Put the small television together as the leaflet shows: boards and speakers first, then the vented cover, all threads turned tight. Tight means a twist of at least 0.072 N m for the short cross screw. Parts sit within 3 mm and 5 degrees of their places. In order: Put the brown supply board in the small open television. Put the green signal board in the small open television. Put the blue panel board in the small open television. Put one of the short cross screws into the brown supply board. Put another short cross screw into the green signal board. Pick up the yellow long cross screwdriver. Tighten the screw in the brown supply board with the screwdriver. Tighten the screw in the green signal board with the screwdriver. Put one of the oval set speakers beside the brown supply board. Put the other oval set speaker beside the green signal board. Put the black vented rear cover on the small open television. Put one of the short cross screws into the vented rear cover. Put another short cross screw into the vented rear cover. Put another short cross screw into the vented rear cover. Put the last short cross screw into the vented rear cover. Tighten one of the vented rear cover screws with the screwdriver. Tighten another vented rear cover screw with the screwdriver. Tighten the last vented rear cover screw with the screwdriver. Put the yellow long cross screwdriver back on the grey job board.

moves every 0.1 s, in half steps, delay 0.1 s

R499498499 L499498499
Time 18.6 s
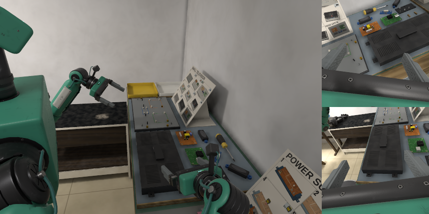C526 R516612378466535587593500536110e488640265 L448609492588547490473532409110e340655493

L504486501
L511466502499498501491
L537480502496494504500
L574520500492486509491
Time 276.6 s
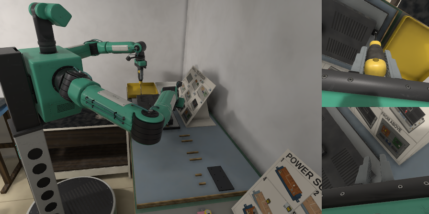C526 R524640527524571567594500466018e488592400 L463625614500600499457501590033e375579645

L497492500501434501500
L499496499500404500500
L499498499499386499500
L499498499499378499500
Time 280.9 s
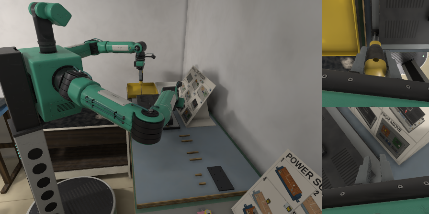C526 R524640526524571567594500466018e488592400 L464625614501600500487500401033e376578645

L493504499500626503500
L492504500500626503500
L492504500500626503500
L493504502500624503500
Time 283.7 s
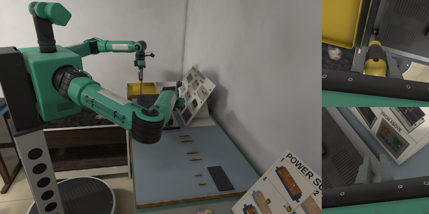C526 R524640527524571567594500466018e488592400 L463624615500600499539499408033e376577645

L497498503500376500500
L496496502500376500500
L494498500500376500500
L494498500500376500500
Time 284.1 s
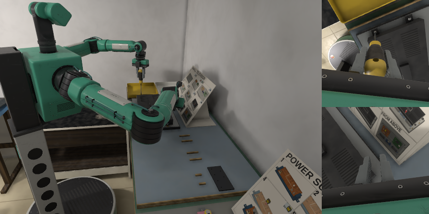C526 R524640527524571567594500466018e488592400 L463624615500600500599500483033e375575645

L496498502500384500500
L497498500500426500500
L497498500500470500500
hold
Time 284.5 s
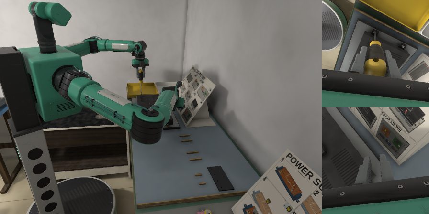C526 R524640527524571567594500466018e488592400 L463624615500600501589500546033e375574645

hold
hold
L494498500
L494504500
L497510500500504500500
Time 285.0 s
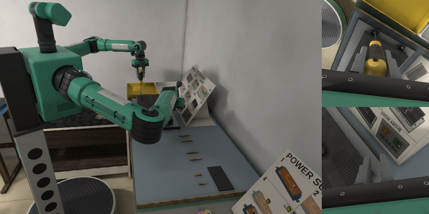C526 R524640527524571567594500466018e488592400 L463624615500600501588500548033e375574645

L497508500500526500500
L499504501500554500500
L499502501500588500500
L497502500500610500500
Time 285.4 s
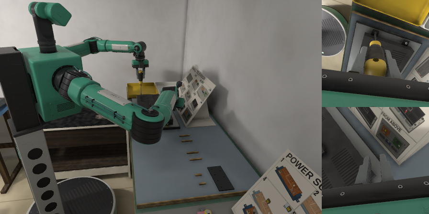C526 R524640526524571567594500466018e488592400 L463625615500600500597500524033e375575645

L499502499501620499500
L499502499500622500500
L499502499501624501500
L497502497500624500500
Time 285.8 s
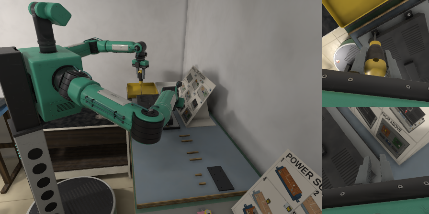C526 R524640527524571567594500466018e488592400 L464625615501600500574499433033e375577645

L496502499500622500500
L496502499500622500500e506498497
L496502499501622501500
L494502497501622501500
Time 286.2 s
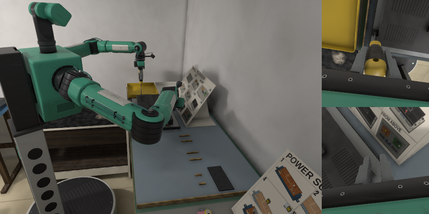C526 R524640527524571567594500466018e488592400 L464625615501600500507499400033e375577645

L494502497500624503500
L494502500500624503500
L493502499500624503500
L497498500500490500500
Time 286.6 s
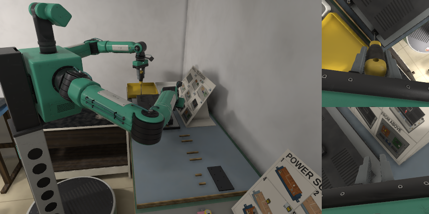C526 R524640527524571567594500466018e488592400 L464625614501600499428500431033e376577645

hold
hold
hold
hold
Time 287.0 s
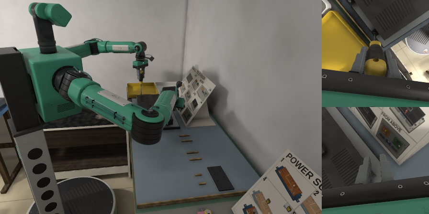C526 R524640527524571567594500466018e488592400 L464625614501600500439500421033e376578645

L497500500
L497502500500504500500
L496504502500526500500
L494504500500548500500
L494504500500546500500
L496504502500530500500
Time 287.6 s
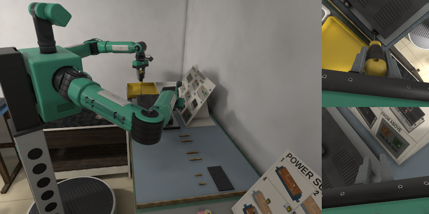C526 R524640526524571567594500466018e488592400 L464625614501600500427500432033e376578645

L497504500500516500500
hold
hold
hold
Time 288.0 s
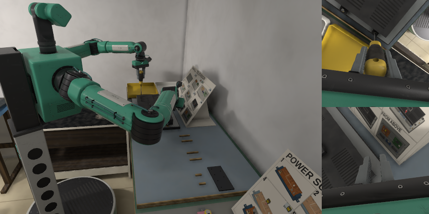C526 R524640526524571567594500466018e488592400 L464625614501600499419500442033e376578645

L497500500500498500500
L497494500500492500500
L497484500
L497470500
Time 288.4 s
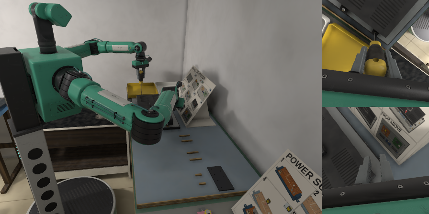C526 R524640527524571567594500466018e488592400 L464625614500600499421500439033e376578645

L496452499
L497442500500494500500
L507442501500466500500
L517452505500434500500
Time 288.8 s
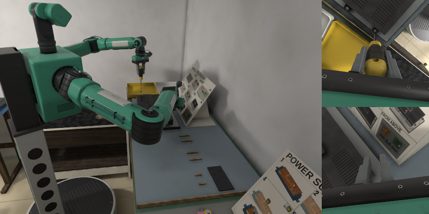C526 R524640527524571567594500466018e488592400 L464615614501600499423500436033e376574644

L526472505500410500500
L529488508500400500500
L529498508500396500500e525490482
L529498508499394499500e525488482
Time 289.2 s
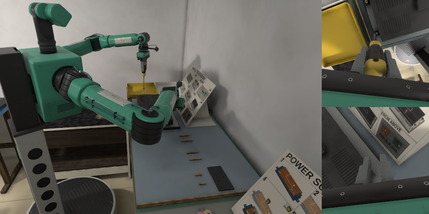C526 R524640527524571567594500466018e488592400 L470611615500600500478500403033e381570641

L530496506499394499500
L529496508500394500500
L529498508500394500500
L529498508501394499500
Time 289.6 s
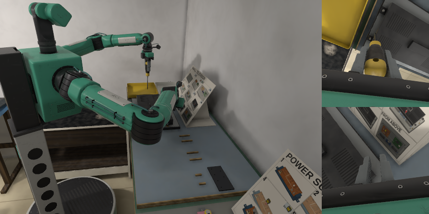C526 R524640527524571567594500466018e488592400 L477611617500600499552499414033e386568637

L529498508501394499500
L529498508500396500500
L530498506500394500500
L528498505501394499500
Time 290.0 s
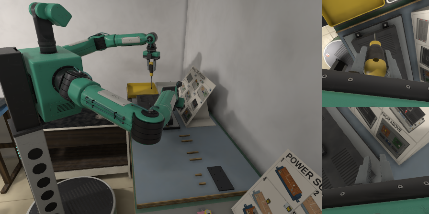C526 R524640527524571567594500466018e488592400 L483611618500600500597500474033e391567633

L528496505501394499500
L527498506500398497500
L523506508499410499500
L517516505499428499500
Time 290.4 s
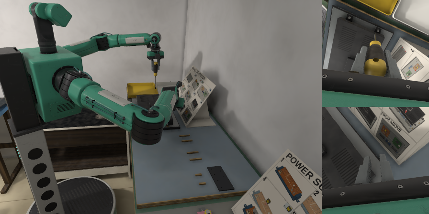C526 R524640526524571567594500466018e488592400 L490611619501600501589499546033e397566628

L509526503500458500500
L500530500501484499500
L497520500
hold
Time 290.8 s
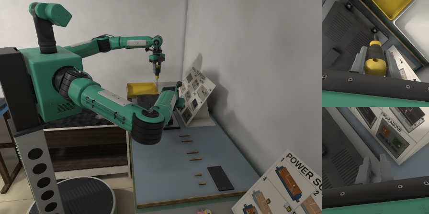C526 R524640527524571567594500466018e488592400 L492617620501600501573499568033e399568626

hold
hold
L496524499
L496546496
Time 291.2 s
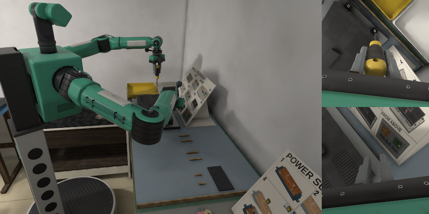C526 R524640526524571567594500466018e488592400 L493617620501600501573499568033e399568626

L494548497
L496528499
L497510500
hold
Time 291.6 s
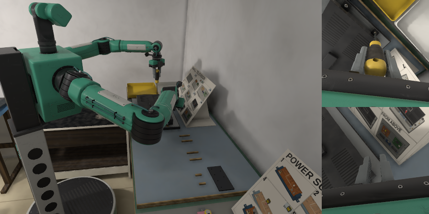C526 R524640527524571567594500466018e488592400 L492625619501600501573498568033e399572627

L497508500499500501500
hold
hold
hold
L497506500499506501500
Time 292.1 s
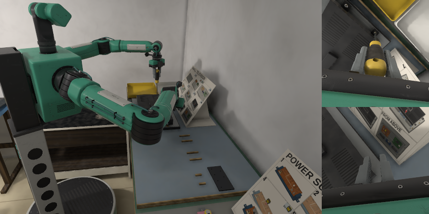C526 R524640526524571567594500466018e488592400 L492625619501600501573498568033e399572627

L496506502499534501500
L496506502499566501500
L496506502500596500500
L497506503501614501500
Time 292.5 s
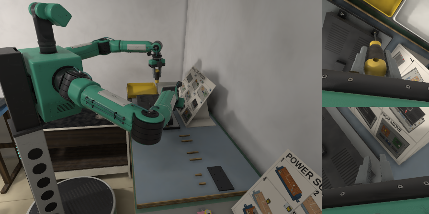C526 R524640527524571567594500466018e488592400 L492625620501600501591499542033e399573627

L499506501500622503500
L499506501500626503500
L499506501501626501500
L499506501501626501500
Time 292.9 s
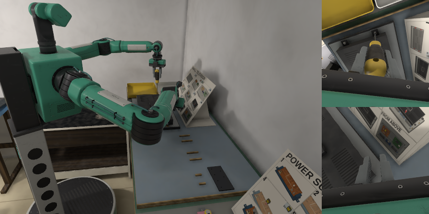C526 R524640526524571567594500466018e488592400 L493625620501600500590499457033e399574627

L497504500501626501500
L499506499501626501500
L499506499501624501500
L499506499501624501500
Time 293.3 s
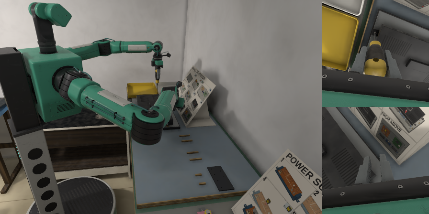C526 R524640526524571567594500466018e488592400 L494625620501600499512499401033e400575626

L497506500501626501500
L497506500500626500500
L496506499500624500500
L496506499501626501500
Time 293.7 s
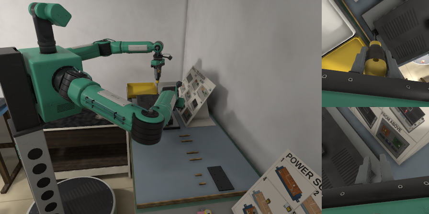C526 R524640526524571567594500466018e488592400 L494625619500600499438499421033e401575625

L494506497501626501500
L494506497501626501500
L493506499500626500500
L494506500500626500500
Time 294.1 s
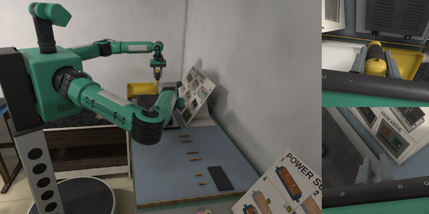C526 R524640526524571567594500466018e488592400 L494625618499600500400499499033e401575625

L494506500500626500500
L494504500500618500500
L494498500500576500500
L497492500500524500500
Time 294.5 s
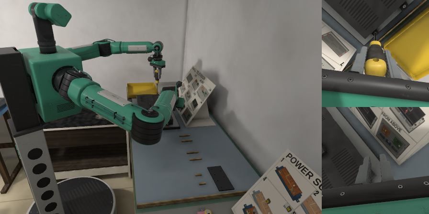C526 R524640527524571567594500466018e488592400 L493625619499600501433499574033e401575626

L497490500500474500500
L497490500499436499500
L497494500499404499500
L499496501500386500500
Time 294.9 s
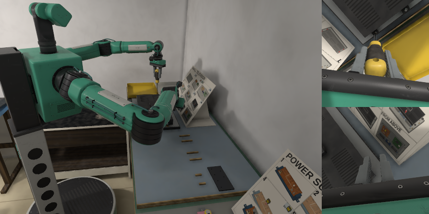C526 R524640526524571567594500466018e488592400 L493624619499600500416499554033e401575625

L501498501500380500500
L501498501501376499500
L499498501500376497500
L497496503499376499500
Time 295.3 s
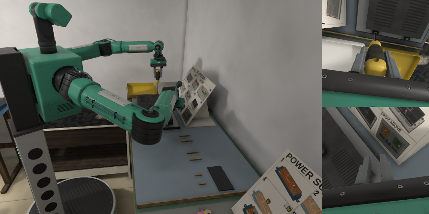C526 R524640527524571567594500466018e488592400 L494624619499600500405499470033e401575625

L496496504499376499500
L496498504500376500500
L494498503500376500500
L494498503500376500500
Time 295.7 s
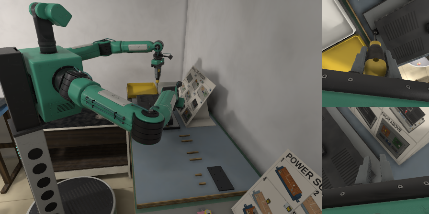C526 R524640527524571567594500466018e488592400 L494624620500600499464499407033e401574625

L494498503500376500500
L493498502499376499500
L493496502499376499500
L493496502500374500500e500492497
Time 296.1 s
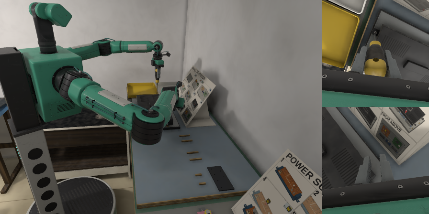C526 R524640527524571567594500466018e488592400 L493624620501600499550499413033e400574626

L493498499500376500500
L494498497500376500500
L494498497500376500500
L494498497500376500500
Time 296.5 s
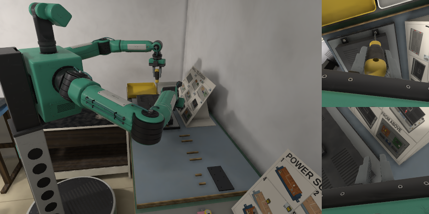C526 R524640527524571567594500466018e488592400 L493624620501600500599499485033e399573627

L494498497500376500500
L494496497499382499500
L494496497499424499500
hold
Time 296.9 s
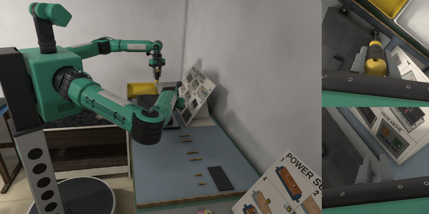C526 R524640527524571567594500466018e488592400 L492624619500600501577499564033e399572627

L497498500500496500500
hold
hold
hold
L497498503
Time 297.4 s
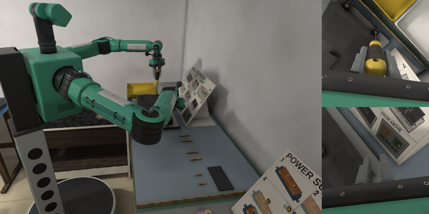C526 R524640527524571567594500466018e488592400 L492624619500600501574499568033e399572627

L497504503
L497510500500504500500
L497508500500532500500
L497504500500566500500
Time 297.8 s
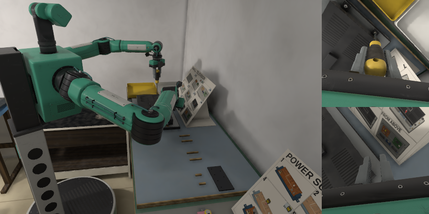C526 R524640527524571567594500466018e488592400 L493625620500600501576499565033e399572627

L499504501500596500500
L499504501500614500500
L500504500500622500500
L499504499500626500500
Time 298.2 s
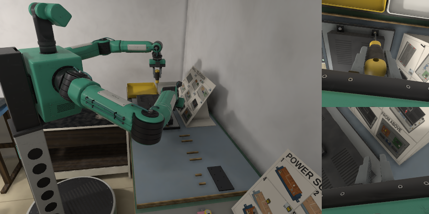C526 R524640527524571567594500466018e488592400 L493625620501600500600499501033e399573627

L499504499500626500500
L499504499500626500500
L500504497500626500500
L498504496501626501500
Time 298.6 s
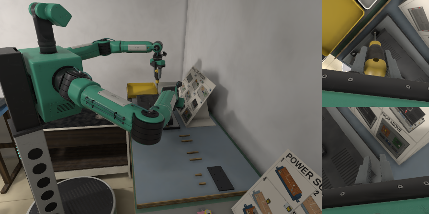C526 R524640526524571567594500466018e488592400 L494625620501600500563499422033e400574626

L497504497500626500500
L497504497499626501500
L496504499499626501500
L494504497500624500500
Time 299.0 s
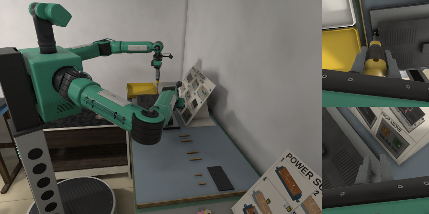C526 R524640527524571567594500466018e488592400 L494625619500600500478500402033e401575625

L494504497500624500500
L494504497501626501500
L493504499500626503500
L493504499500626503500
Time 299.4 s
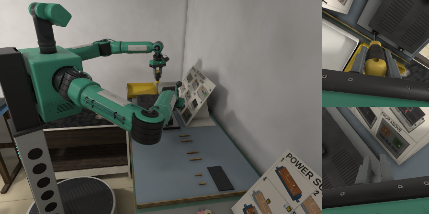C526 R524640526524571567594500466018e488592400 L494625618500600500410500456033e401575625

L493504502499624501500
L493506502500624500500
L493506502500626500500
L493504502501618501500
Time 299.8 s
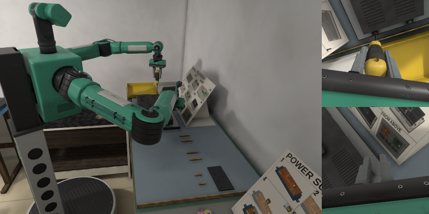C526 R524640526524571567594500466018e488592400 L493625619500600500409500542033e400575626

L496498502501576501500
L496490502500524500500
L497488500500474500500
L496492499500436500500
